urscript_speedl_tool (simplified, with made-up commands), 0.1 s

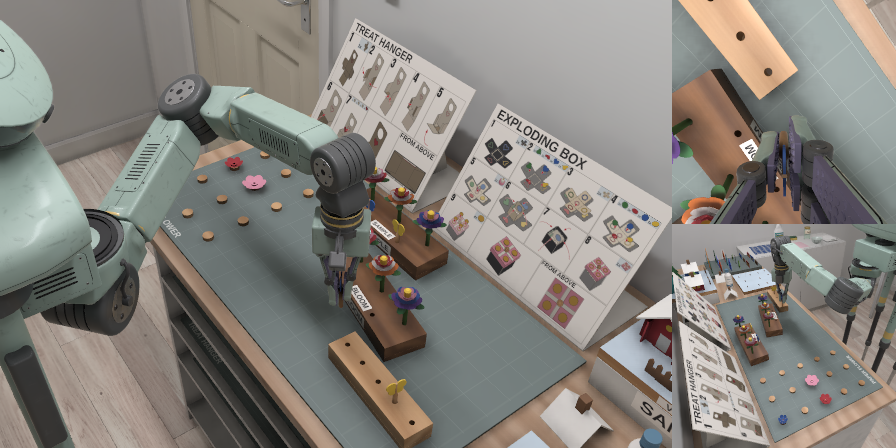R 16 843 830, 0 100 -1, -100 0 9, 7. Base. Camera 955, 1 65 76, 100 -1 0

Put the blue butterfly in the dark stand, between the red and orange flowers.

speedl(in_tool([-0.123, 0.022, 0.010, 0.01, -0.01, -0.77]), a=5)
rq_move(238)
set_base([0.000, 0.000, 0.00])
